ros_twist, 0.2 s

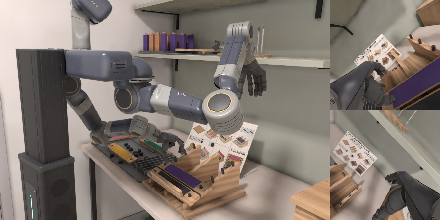R 430 -426 453, 0 0 -100, 100 0 0, 96, tips 15 -12 123, 21 106 124, 4 106 125, -13 107 122, -28 104 102. L 388 -134 151, 33 -3 -94, -91 25 -33, 61, tips 15 -8 124, 24 -84 125, 6 -85 125, -10 -41 65, -22 -40 59. Base. Camera -504 -848 604, 74 64 -21, 66 -75 2

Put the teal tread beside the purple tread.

right_twist: {linear: {x: 0.000, y: 0.000, z: 0.000}, angular: {x: 0.00, y: 0.00, z: 0.00}}
right_gripper: {position: 0.096}
right_thumb: {thumb_x: 0.000, thumb_y: 0.000, thumb_z: 0.000}
right_index: {index_x: 0.000, index_y: 0.000, index_z: 0.000}
right_middle: {middle_x: 0.000, middle_y: 0.000, middle_z: 0.000}
right_ring: {ring_x: 0.000, ring_y: 0.000, ring_z: 0.000}
right_little: {little_x: 0.000, little_y: 0.000, little_z: 0.000}
left_twist: {linear: {x: 0.169, y: 0.233, z: -0.028}, angular: {x: 0.01, y: 0.16, z: -0.01}}
left_gripper: {position: 0.062}
left_thumb: {thumb_x: 0.000, thumb_y: 0.000, thumb_z: 0.000}
left_index: {index_x: 0.000, index_y: 0.000, index_z: 0.000}
left_middle: {middle_x: 0.000, middle_y: 0.000, middle_z: 0.000}
left_ring: {ring_x: 0.000, ring_y: 0.005, ring_z: -0.003}
left_little: {little_x: 0.000, little_y: 0.000, little_z: 0.000}
cmd_vel: {linear: {x: 0.000, y: 0.000}, angular: {z: 0.00}}
